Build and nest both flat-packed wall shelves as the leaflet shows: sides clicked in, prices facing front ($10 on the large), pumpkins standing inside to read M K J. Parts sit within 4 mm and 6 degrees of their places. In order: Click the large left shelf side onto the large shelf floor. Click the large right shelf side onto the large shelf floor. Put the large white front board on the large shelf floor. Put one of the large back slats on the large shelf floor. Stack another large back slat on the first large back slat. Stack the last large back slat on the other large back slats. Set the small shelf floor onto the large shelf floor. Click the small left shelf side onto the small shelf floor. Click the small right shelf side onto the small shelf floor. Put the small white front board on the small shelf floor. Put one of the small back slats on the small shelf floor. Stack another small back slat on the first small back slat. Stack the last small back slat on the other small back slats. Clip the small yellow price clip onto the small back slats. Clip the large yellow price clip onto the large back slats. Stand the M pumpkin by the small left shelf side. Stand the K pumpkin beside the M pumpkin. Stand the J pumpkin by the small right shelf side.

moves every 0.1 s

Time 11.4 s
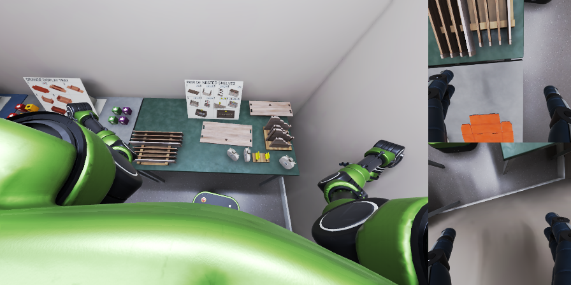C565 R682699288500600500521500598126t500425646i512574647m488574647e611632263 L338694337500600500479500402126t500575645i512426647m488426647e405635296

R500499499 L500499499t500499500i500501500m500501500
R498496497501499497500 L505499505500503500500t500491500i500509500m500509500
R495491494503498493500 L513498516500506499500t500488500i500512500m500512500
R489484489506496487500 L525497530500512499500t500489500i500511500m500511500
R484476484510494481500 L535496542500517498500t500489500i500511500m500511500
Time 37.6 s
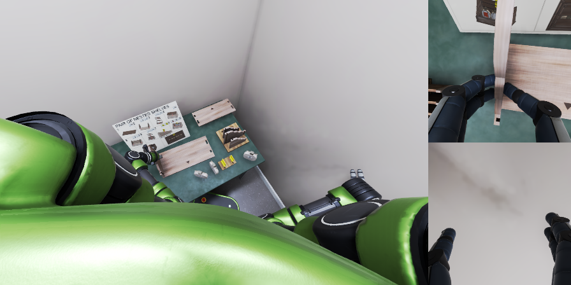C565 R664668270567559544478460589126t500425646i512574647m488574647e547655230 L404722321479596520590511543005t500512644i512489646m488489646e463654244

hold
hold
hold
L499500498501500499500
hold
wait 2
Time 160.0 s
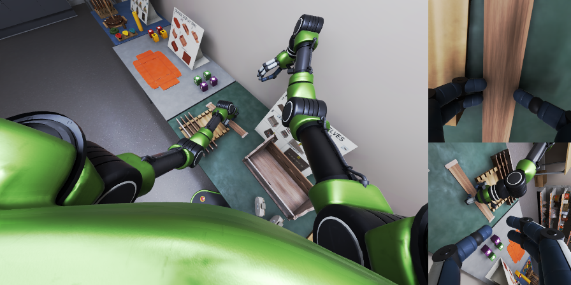C565 R561629398431572488431431478021t500480645i512518647m488518647e572597318 L528715387500600500574500568037t500527629i512475629m488471631e473640301

Lt500509502i500492502m500494503
Lt500509502m500497501
Lt500505501i500493502
Lt500501500i500497501
Lt500499500
hold
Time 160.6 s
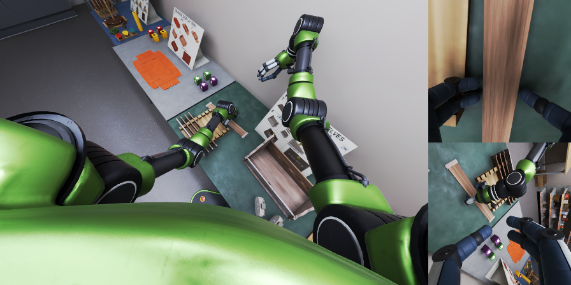C565 R561629398431572488431431478021t500480645i512518647m488518647e572597318 L528715387500600500574500568050t500534631i512467632m488467632e473640301

Lt500499500
L499498499
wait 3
L496497504
L491496509500499500500
L487496514
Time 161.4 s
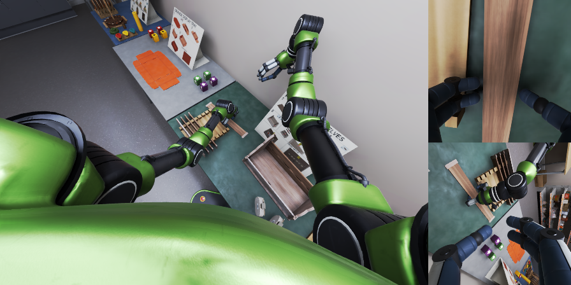C565 R561629398431572488431431478021t500480645i512518647m488518647e572597318 L526714389500600500573500568050t500534631i512467632m488467632e473640302

L485497515
L487499514501499501500
L489502511
hold
hold
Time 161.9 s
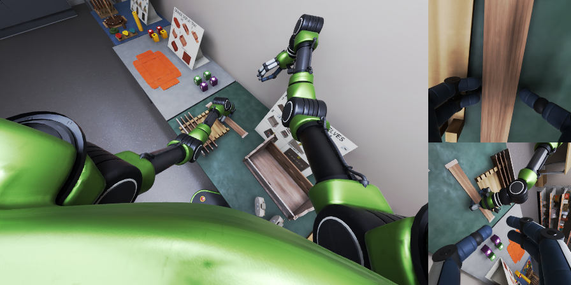C565 R561629398431572488431431478021t500480645i512518647m488518647e572597318 L522715394499600500572500569050t500534631i512467632m488467632e472638305

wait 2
L499499499t500496498i500505499m500504498
L499500499t500495498m500505498
Lt500495499m500504499
Lt500495500i500505500m500505500
Lt500495500i500505500m500505500
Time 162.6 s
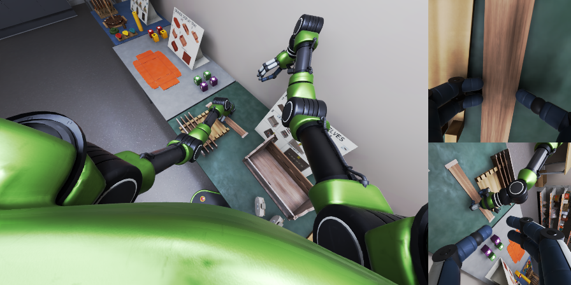C565 R561629398431572488431431478021t500480645i512518647m488518647e572597318 L522715394499600500572500569040t500529629i512472631m488472631e472638305

Lt500499500i500501500m500501500
Lt500499499i500501499m500501499
Lt500498499i500502499m500502499
Li500502499
Lt500497499i500503499m500503499
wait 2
L500497499
L500493499
L500490499
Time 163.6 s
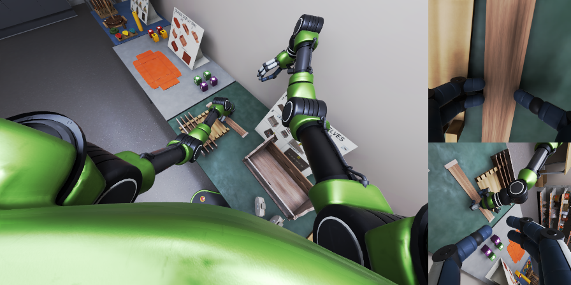C565 R561629398431572488431431478021t500480645i512518647m488518647e572597318 L522714394499600500572500569036t500527629i512474631m488473631e472638305

L500488499
L499489499
L499488499
L499485499
L499480499
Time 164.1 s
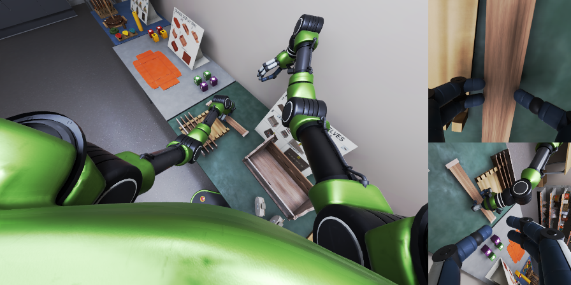C565 R561629398431572488431431478021t500480645i512518647m488518647e572597318 L522710394499600501572500569036t500527629i512474631m488474631e472639304

L500477499
L500477499
L500483499
hold
hold
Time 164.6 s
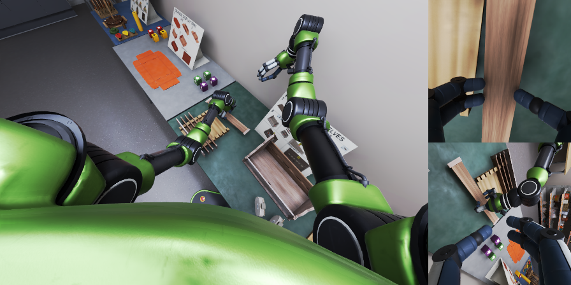C565 R561629398431572488431431478021t500480645i512518647m488518647e572597318 L522703394499600500572500569036t500527629i512474631m488474631e471639303

L499497499
hold
hold
hold
L498490494501504497500
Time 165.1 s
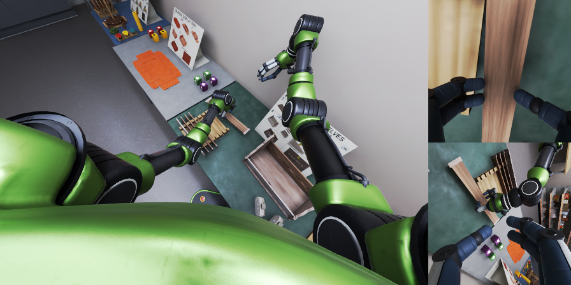C565 R561629398431572488431431478021t500480645i512518647m488518647e572597318 L522702394499600500573500569036t500527629i512474631m488474631e471639303

R499499498 L495481488502508495500
L493472482504513493500
L491467479505515492500
L491464479505516492500
L491464479504516492500
